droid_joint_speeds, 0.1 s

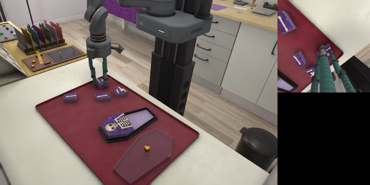R joints 47 -72 45 131 -3 5 29, 419 -2 35, 0 0 -100, -6 -100 0, 45. Torso joints 887. Camera 874 706 585, -56 -57 -60, -73 68 4

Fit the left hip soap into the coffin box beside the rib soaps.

[-0.06, 0.02, -0.06, 0.00, 0.01, 0.06, -0.13, 0.70, 0.000]
